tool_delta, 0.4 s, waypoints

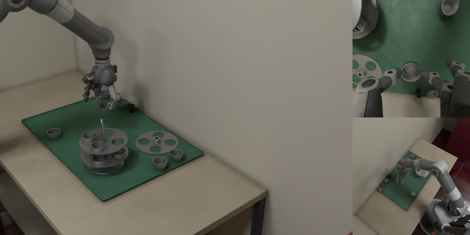R -289 865 1651, -1 100 2, -72 -2 70, 47, tips 0 -36 176, 30 96 175, 0 34 178, -30 97 175. Base. Camera 999, 0 49 87, 100 0 0

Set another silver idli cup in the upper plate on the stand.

R558419479500501500485t500515496i500499500m500477494r500498501
